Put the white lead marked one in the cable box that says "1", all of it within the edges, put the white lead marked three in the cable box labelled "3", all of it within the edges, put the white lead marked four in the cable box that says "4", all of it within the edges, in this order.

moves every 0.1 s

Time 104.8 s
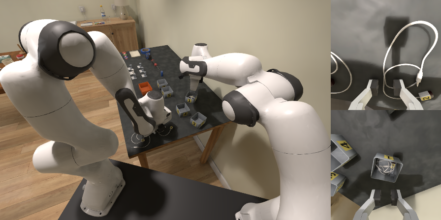C547 R549648444500600500521500598017e573570329 L489677372500600500575500566026e435534336

L500498500
L500493500
L501490500
L501490501
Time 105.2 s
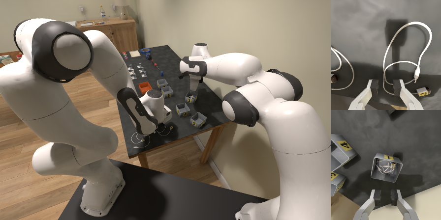C547 R549648444500600500521500598017e573570329 L489674372500600500575500566026e436532332

L500491501
L499490500
L499491499
L499493498500500501500
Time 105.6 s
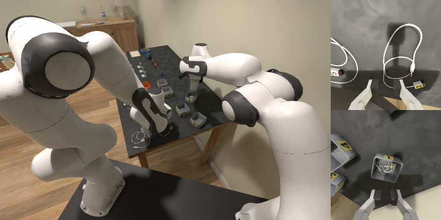C546 R549648444500600500521500598017e572570329 L489670372500600500575500566026e444530318

L499490500
L500481500
L501474500
L501478500
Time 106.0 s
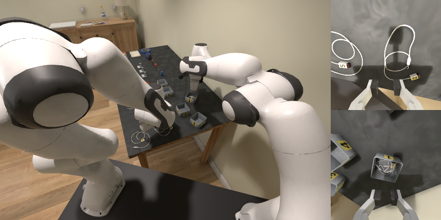C547 R549648444500600500521500598017e573570329 L489663372500600500575500566026e449531300

L501487500500500500500
L500494500
hold
hold
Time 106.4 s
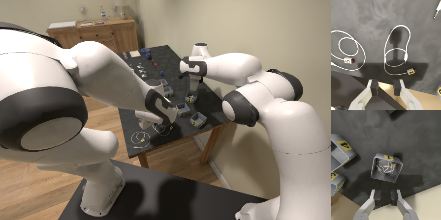C547 R549648444500600500521500598017e573570329 L489659372500600500575500566026e448531294

hold
L503503504500499500496
L506506508
L507509511500498500500
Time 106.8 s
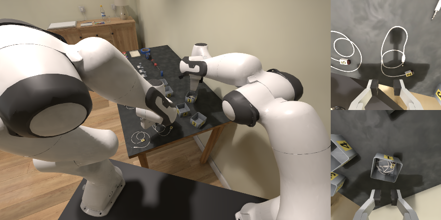C547 R549648444500600500521500598017e573570329 L490661374500600500574500567026e449531299

L508510512500498501500
L509512513500498501500
L510508513501498499500
L510504512501498497500e471501545
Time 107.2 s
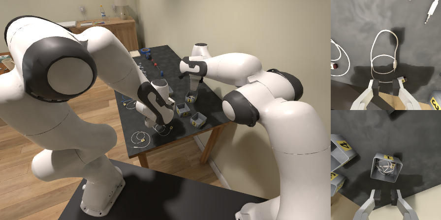C547 R549648444500600500521500598017e573570329 L494664380500600500572500569022e444530317

L507508507e471505547
L503515505500499500500e482508540
L503514504e491509531
L504511505500499500500
